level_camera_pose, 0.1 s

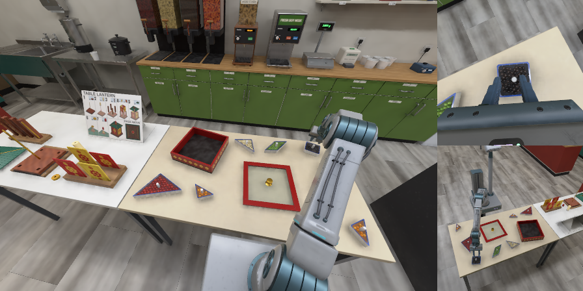R 577 624 664, 23 89 41, 86 1 -50, 34. Base. Camera 1566, 0 71 71, 100 0 0
R644656416523589541586501450034 B500500500

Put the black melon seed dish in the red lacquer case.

R647663416524588540585501447034
